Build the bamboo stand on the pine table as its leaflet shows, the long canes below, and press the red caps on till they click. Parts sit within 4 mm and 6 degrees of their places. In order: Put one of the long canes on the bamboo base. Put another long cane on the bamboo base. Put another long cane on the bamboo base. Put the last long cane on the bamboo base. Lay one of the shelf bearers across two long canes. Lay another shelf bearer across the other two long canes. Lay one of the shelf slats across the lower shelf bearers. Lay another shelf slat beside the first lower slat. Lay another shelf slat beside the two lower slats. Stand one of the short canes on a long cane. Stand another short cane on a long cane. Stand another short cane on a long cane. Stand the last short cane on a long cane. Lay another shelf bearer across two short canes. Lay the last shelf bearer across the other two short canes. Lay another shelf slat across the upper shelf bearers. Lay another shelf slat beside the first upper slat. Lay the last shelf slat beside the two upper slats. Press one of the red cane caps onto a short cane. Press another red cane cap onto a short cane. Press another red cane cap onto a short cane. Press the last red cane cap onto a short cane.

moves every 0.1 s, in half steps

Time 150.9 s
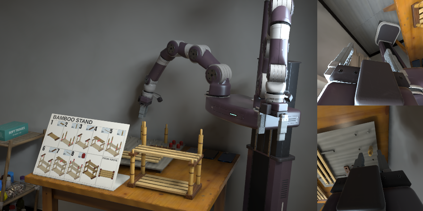C511 R478636822480598507530500595040e523529784 L607598599500600500455500589094e614480631

R501512498501502498500
R501516496
R501520498
R501532498
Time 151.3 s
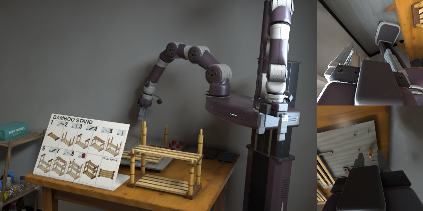C511 R478640822481598507531499595040e522532785 L607598599500600500455500589094e614480631

R503546499
R503552499
R501552498
R501552498
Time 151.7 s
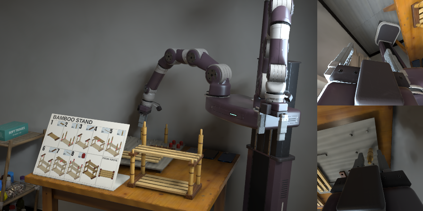C511 R478651822481598507531499595040e520541786 L607598599500600500455500589094e614480631

R501548498
R503532499
R503514499
R501504498
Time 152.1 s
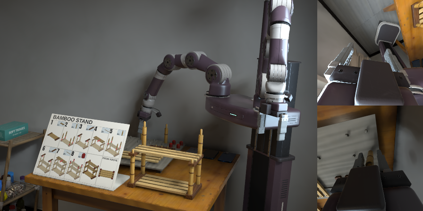C511 R478659822481598507531499595040e519548787 L607598599500600500455500589094e614480631

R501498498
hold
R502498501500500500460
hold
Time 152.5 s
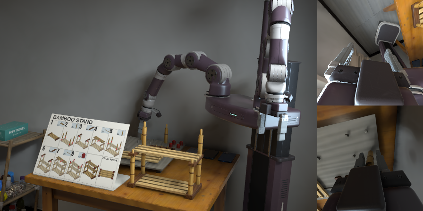C511 R478659822481598507531499595020e519548787 L607598599500600500455500589094e614480631

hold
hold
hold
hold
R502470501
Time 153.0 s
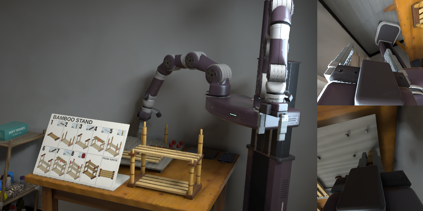C511 R478659822481598506531500595019e519548787 L607598599500600500455500589094e614480631

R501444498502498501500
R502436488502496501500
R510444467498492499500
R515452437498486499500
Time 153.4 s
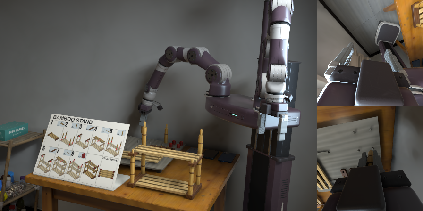C511 R479646818479598507527499596020e521537785 L607598599500600500455501589094e614480631

R521458410498478499500e499430463 Le501500498
R524460396500476500500
R524460391498474499500
R524460390498474499500
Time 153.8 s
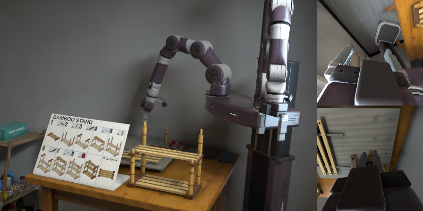C511 R483639799479598504512499599019e521522775 L607598599500600500455501589094e614480631

R526460390498474499500
R527462393498474499500
R526462392498474499500
R526462392498474499500
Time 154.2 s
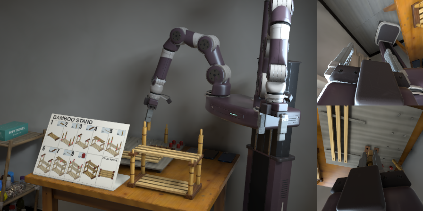C511 R488630773478598500490498600019e526512761 L607598598500600500455501589094e614480631

R527462393498474499500
R527460393496474499500
R526460392496474499500
R526462392498474499500
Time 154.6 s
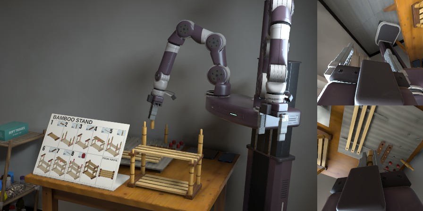C511 R493621750479598495472498596019e532503746 L607598598500600500455501589094e614480631

R526462392498474499500
R527462393499472497500
R527462393499472497500
R527464395496474499500
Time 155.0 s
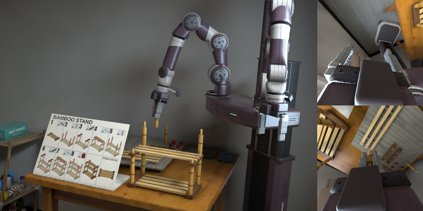C511 R499614727481598492454498589019e537494734 L607598598500600500455500589094e614480631

R529468394496472499500
R532474392498472499500
R534478391498470499500e512478447 Le501500498
R537482390496470499500
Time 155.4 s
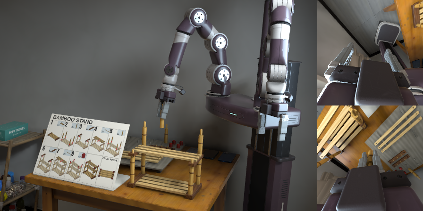C511 R505609704483598488436498577019e540489722 L607598598500600500455500589094e614480631

R538486393496470499500
R543490392498468499500
R545494393498468499500
R545500393497468497500
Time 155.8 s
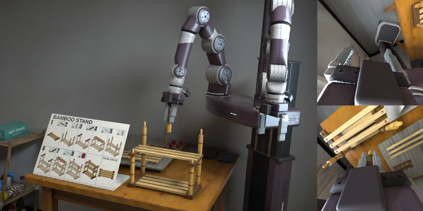C511 R514608681486598484421498561019e543488709 L607598598500600500455500589094e614480631

R547502392497466497500
R549504392498466499500
R550508395498466499500
R550508395498468499500
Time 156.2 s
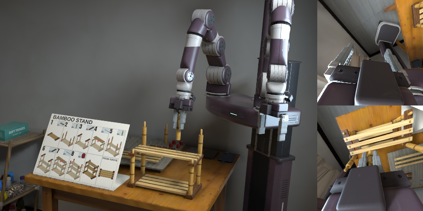C511 R524611659491598482408499540019e547492696 L607598598500600500455500589094e614480631

R550508395498468499500
R551510398498468499500
R550510401496468499500
R543508414496472499500
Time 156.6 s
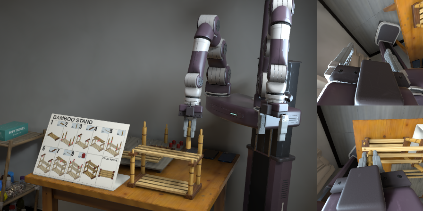C511 R533613639495598480402499520019e552498684 L607598598500600500455500589094e614480631

R533506435498478499500
R517502466
R506500489498496499500
hold
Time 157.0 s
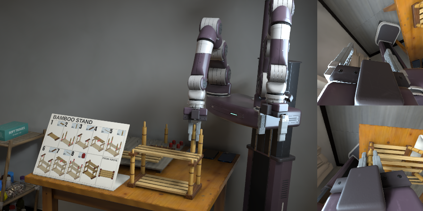C511 R537614630497598479401499510019e554501679 L607598598500600500455500589094e614480631

hold
R501516503
R501534503
R501536503
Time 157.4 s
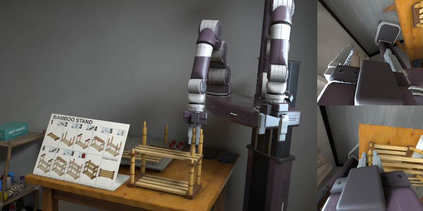C511 R537619630497598479401500510019e553503677 L607598598500600500455500589094e614480631

R501530503
R501524503
R501518503
R500516504
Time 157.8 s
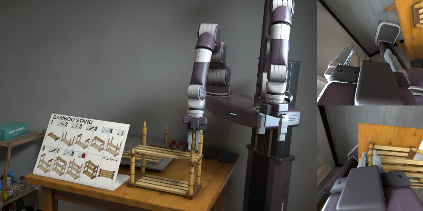C511 R537624630497598479401499510019e552507675 L607598598500600500455500589094e614480631

R500516504
R501510503
hold
R501500503
